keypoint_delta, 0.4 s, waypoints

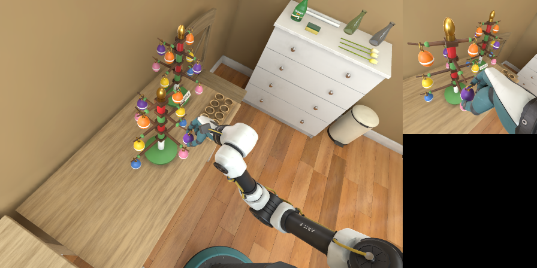R 62 628 370, -49 87 -7, -12 1 99, 20, tips 16 22 124, 15 71 125, 7 43 68, -10 41 61, -21 40 55. Base. Camera 904, 14 84 52, 99 -16 0

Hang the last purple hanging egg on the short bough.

R475505518499500515503500486t500504499i501495500m500500500r501500500l500499500 B500500500
